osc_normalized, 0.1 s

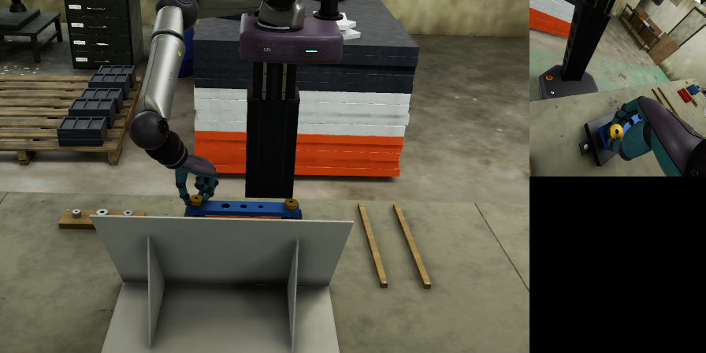R 532 -196 76, 0 0 -100, -62 79 0, 24, tips 15 27 125, 23 66 125, 6 67 126, -10 43 56, -22 42 51. Base. Camera 1648 -76 771, -87 3 -49, 1 100 4

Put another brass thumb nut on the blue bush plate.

[0.000, 0.000, 0.000, 0.000, 0.000, 0.000, 0.81, -0.016, -0.055, 0.016, 0.007, 0.023, 0.004, -0.001, 0.027, 0.009, 0.000, 0.000, 0.000, 0.000, 0.000, 0.000, 0.000, 0.000, 0.000]
